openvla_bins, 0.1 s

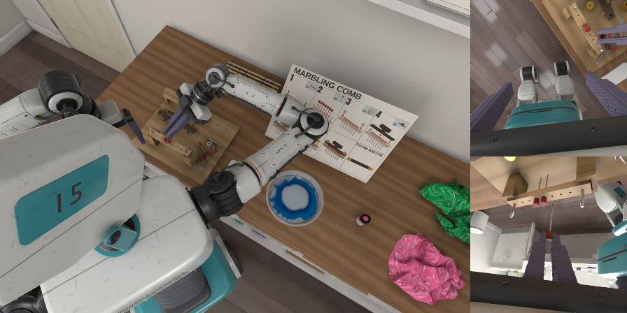R -220 -78 917, -66 59 46, 50 80 -33, 10. L -317 -17 746, 0 39 92, 86 -47 20, 128. Base. Camera 993, 0 -39 -92

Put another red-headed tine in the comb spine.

128 128 128 127 127 128 16 128 128 128 128 128 128 255 128 128 128
